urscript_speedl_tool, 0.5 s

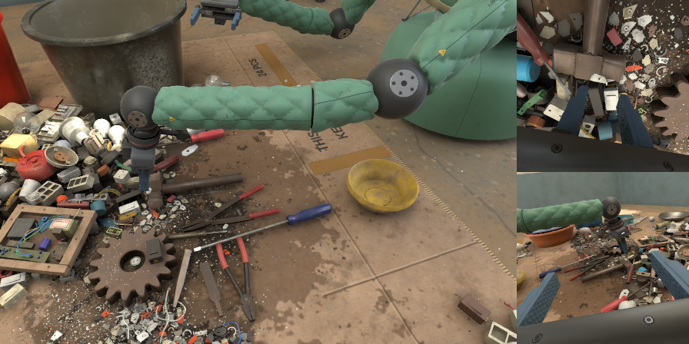R -141 417 1064, -14 7 -99, -99 -8 14, 110. L -288 614 616, -22 98 -1, 15 2 -99, 36. Camera 700, -1 69 72, 100 2 0

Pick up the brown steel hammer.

speedl(in_tool([0.000, 0.001, -0.003, 0.00, 0.00, 0.00]), a=5) # right
rq_move(0) # right
speedl(in_tool([-0.006, -0.007, 0.048, -0.02, -0.01, 0.02]), a=5) # left
rq_move(172) # left
